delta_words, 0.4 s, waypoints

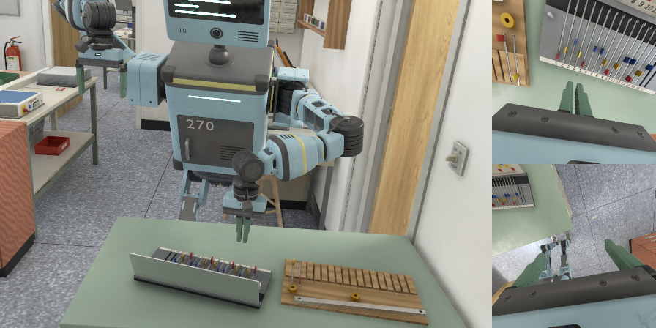R -387 308 1322, 0 100 0, -99 0 10, 110. L 41 635 1124, 1 100 -1, -98 1 19, 6. Base. Camera 1477, 3 35 94, 100 -8 0

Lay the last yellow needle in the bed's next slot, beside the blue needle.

R up 1 tipaway 0 L right 132 down 8 away 18 ccw 3 open 3 B500500500
